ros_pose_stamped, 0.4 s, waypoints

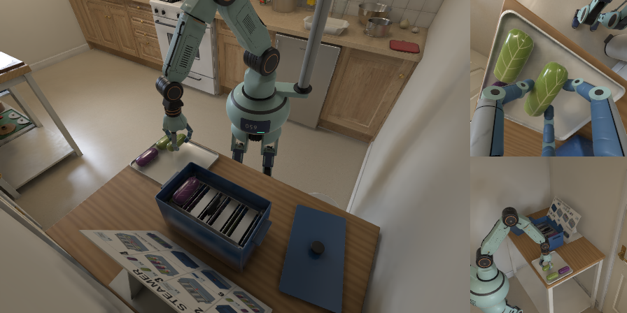R 322 -302 62, 2 -5 -100, 37 93 -4, 50, tips 0 -34 146, 28 16 146, -28 17 146. Base. Camera 1013 41 750, -68 -10 -72, -15 99 0
pose: {position: {x: 0.3220, y: -0.3020, z: 0.0621}, orientation: {x: 0.188, y: 0.982, z: -0.021, w: 0.012}}
gripper: {position: 0.0504}
thumb: {thumb_x: 0.0000, thumb_y: -0.0340, thumb_z: 0.1463}
index: {index_x: 0.0283, index_y: 0.0162, index_z: 0.1460}
middle: {middle_x: -0.0283, middle_y: 0.0170, middle_z: 0.1458}
base: {forward: 0.0000, left: 0.0000, turn_left: 0.000}

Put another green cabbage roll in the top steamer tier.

pose: {position: {x: 0.3866, y: -0.2617, z: 0.1221}, orientation: {x: 0.189, y: 0.974, z: -0.046, w: 0.113}}
gripper: {position: 0.0356}
thumb: {thumb_x: 0.0000, thumb_y: -0.0287, thumb_z: 0.1452}
index: {index_x: 0.0254, index_y: 0.0122, index_z: 0.1450}
middle: {middle_x: -0.0274, middle_y: 0.0138, middle_z: 0.1456}
base: {forward: -0.0005, left: -0.0001, turn_left: 0.000}
